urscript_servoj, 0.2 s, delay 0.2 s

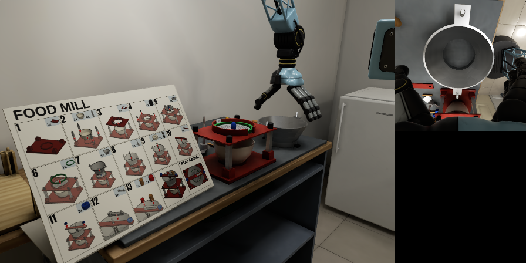R joints 10 58 -44 120 73 37 89, 431 -395 128, -2 0 -100, -96 28 2, 152, tips 0 -120 156, 30 118 160, 0 118 161, -30 119 160. Torso joints 686. Base. Camera 175 722 393, 47 -83 -29, -87 -50 0
servoj([0.1765, 1.0129, -0.7645, 2.0888, 1.2789, 0.6452, 1.5555])
rq_move(0)
set_thumb([0.000, -0.120, 0.156])
set_index([0.030, 0.118, 0.160])
set_middle([0.000, 0.118, 0.161])
set_ring([-0.030, 0.119, 0.160])
set_torso([0.686])
set_base([0.000, 0.000, 0.0000])

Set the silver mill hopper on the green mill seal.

servoj([0.1928, 1.0394, -0.7334, 2.0781, 1.3147, 0.6249, 1.5420])
set_thumb([0.000, -0.114, 0.161])
set_index([0.030, 0.112, 0.163])
set_middle([0.000, 0.112, 0.163])
set_ring([-0.030, 0.113, 0.163])
set_base([0.000, 0.000, -0.0001])
